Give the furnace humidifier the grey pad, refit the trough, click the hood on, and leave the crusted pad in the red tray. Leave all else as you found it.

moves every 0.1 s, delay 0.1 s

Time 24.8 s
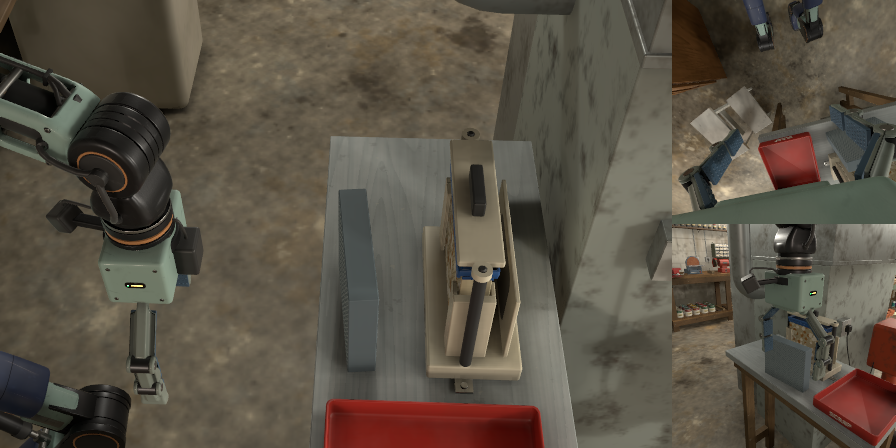C548 R454697388499600500505500600138e371615413

hold
B504501500
B513503500
B525506500
B537510500
B548512500
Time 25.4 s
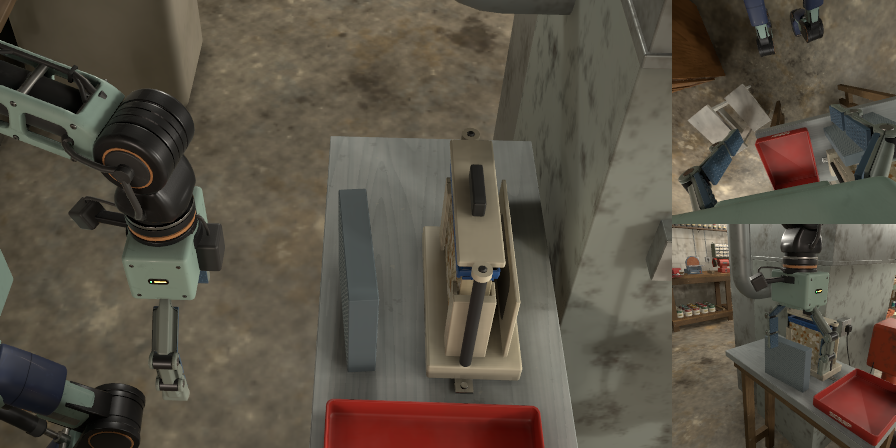C548 R462697390500600500505500600138e377615415

B555514500
B559515500
B560515500
B557514500
B553513500
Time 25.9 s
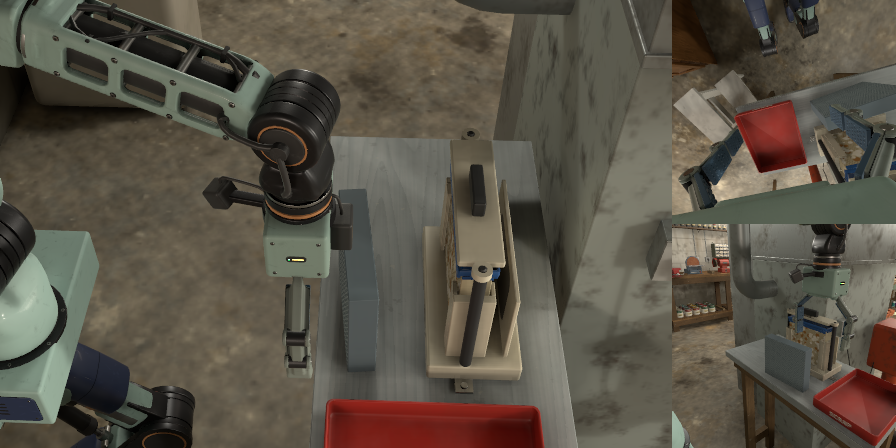C548 R494698396499600500505500600138e407615421

B546512500
B537509500
B525506500
B512503500
hold
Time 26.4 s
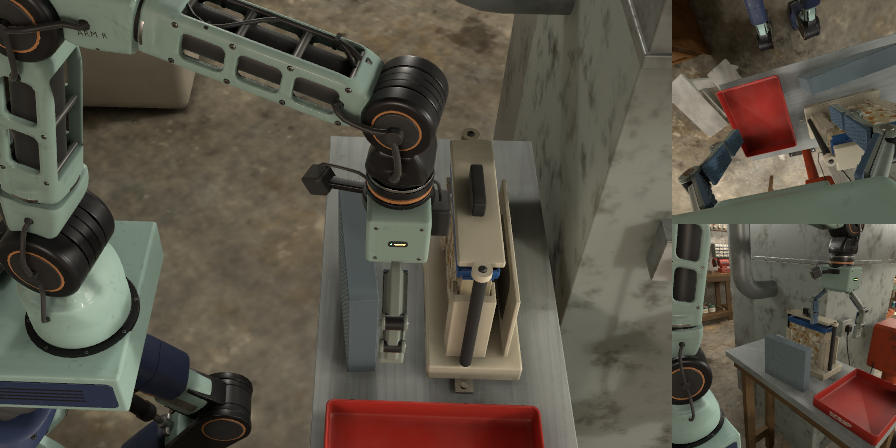C548 R515698401499600500505500600138e431615425

hold
hold
hold
R501499501500499500460
R503495505500495500460
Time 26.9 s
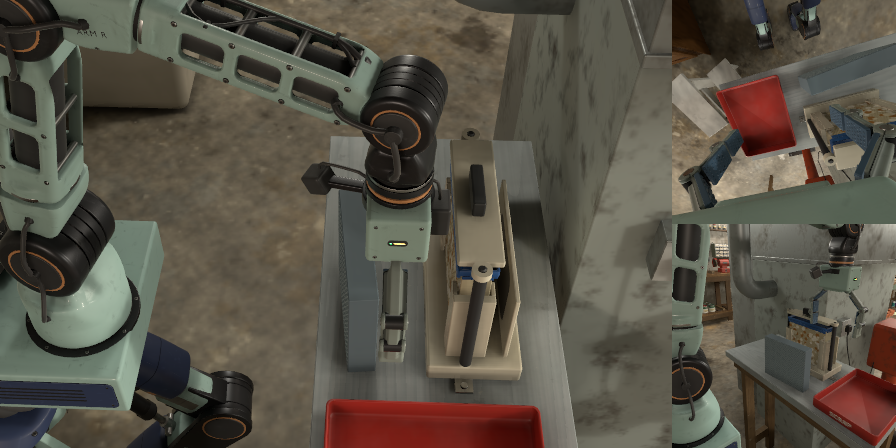C548 R514697401499600500505500600138e431615426

R507490510500489500460
R512484516500481500460
R516479521500474500460
R518476525500471500460
R519476526500470500462
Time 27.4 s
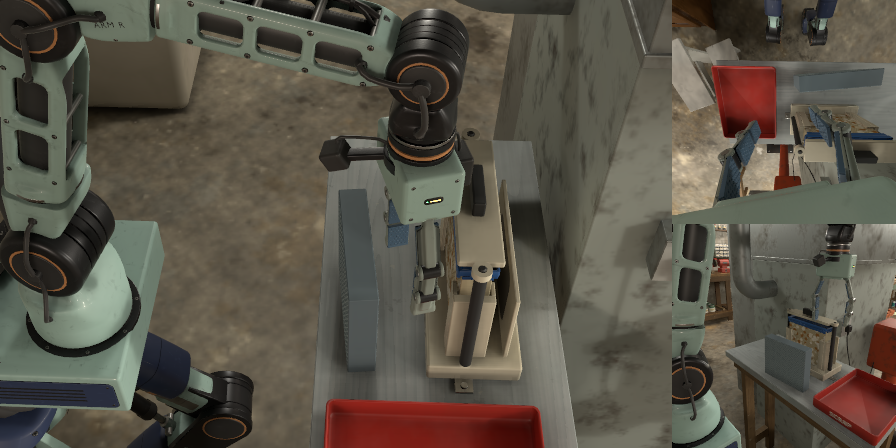C548 R520689409499600500472500596079e434616426

R520480527500470500500
R520485528500470500500
R522491530500469500500
R523497532501469500500
R523502532501470500500
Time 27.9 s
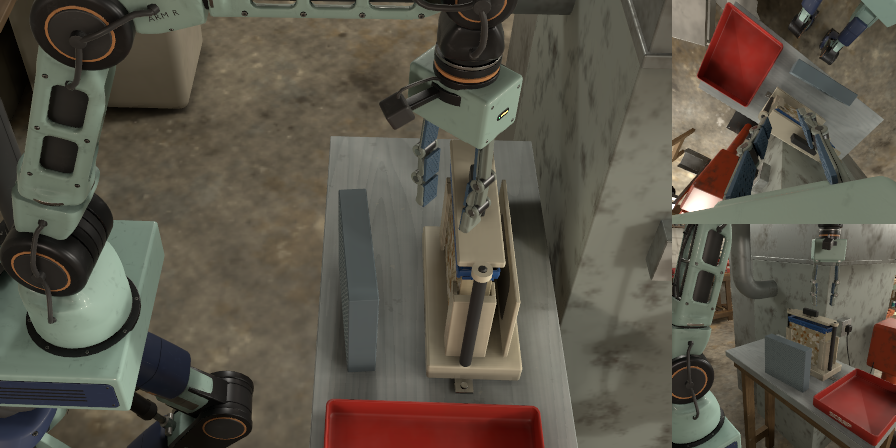C548 R532680424499600500423500564048e444619426

R523503532500471499500
R523503532500471499500
R522504531501472499500
R518504524501478499500
R512502516500486499500
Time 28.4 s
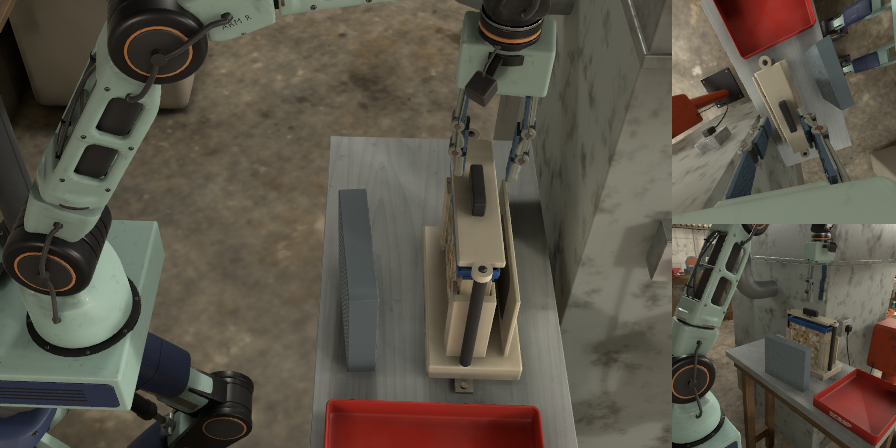C548 R544682441499600500401499514048e458624428

R506500507500493499500
hold
R500500500
hold
R499501500
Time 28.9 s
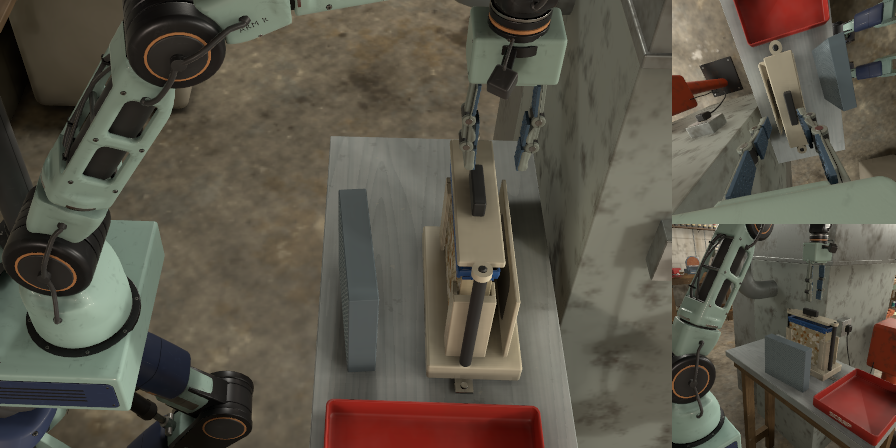C548 R547682444500600500400500505048e461626429

R496505500
R493511500
R492519500
R493525500
R495522500
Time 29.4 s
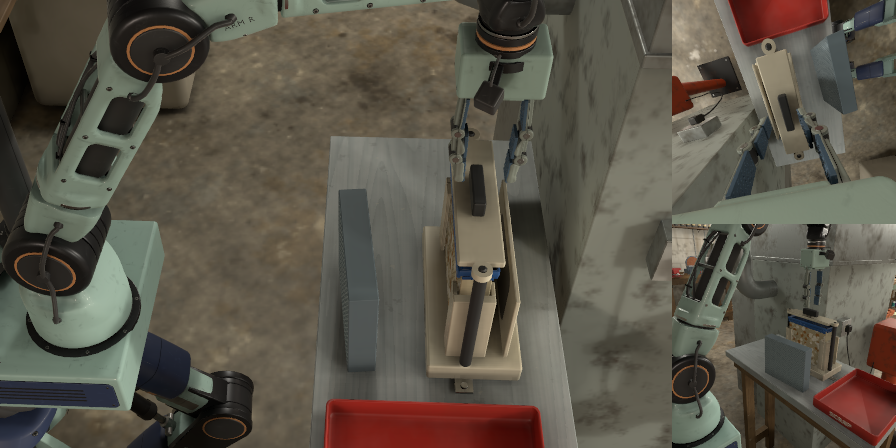C548 R544689444500600500400500505048e458624429

R498516500
R500508500
hold
hold
hold
R500500500500500500460
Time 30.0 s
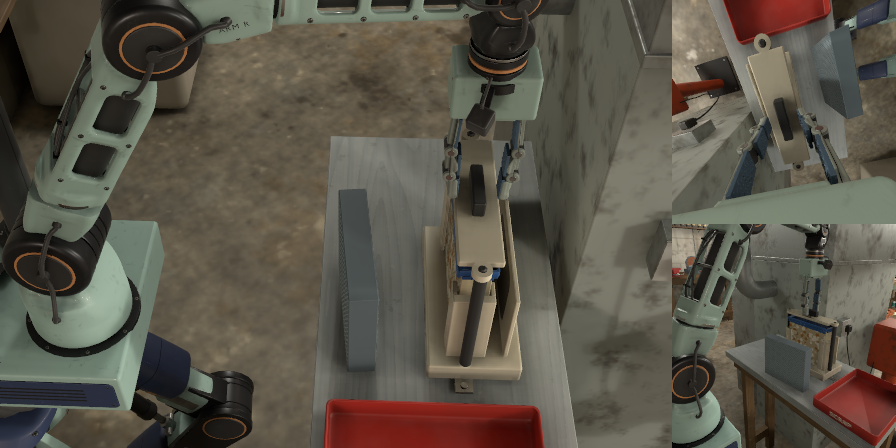C548 R543695444500600500400500505048e456624429

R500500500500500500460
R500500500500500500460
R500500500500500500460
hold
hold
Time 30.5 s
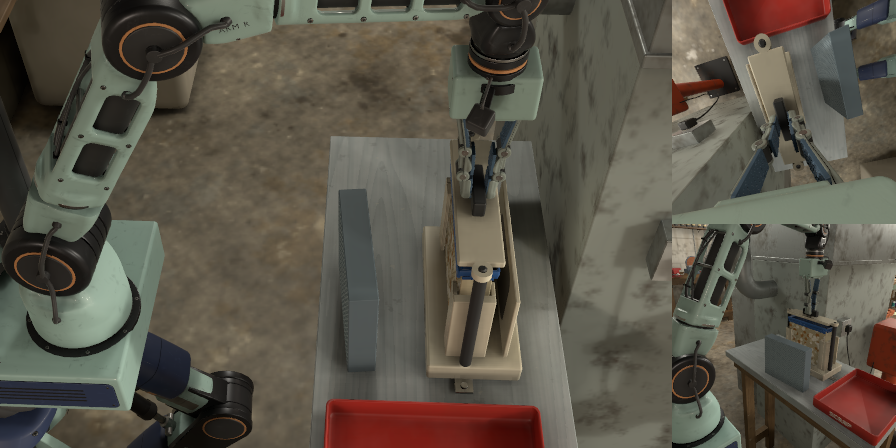C548 R543695444500600500400500505016e456624429

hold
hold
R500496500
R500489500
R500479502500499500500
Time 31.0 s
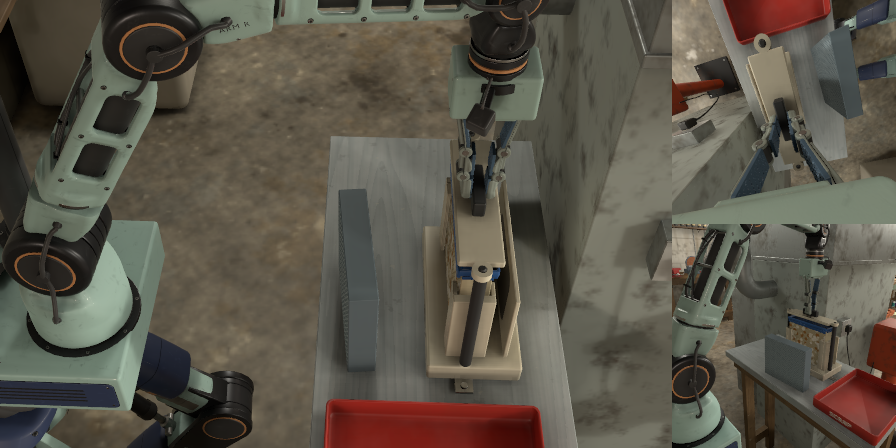C548 R543695444500600500400500505015e456624429

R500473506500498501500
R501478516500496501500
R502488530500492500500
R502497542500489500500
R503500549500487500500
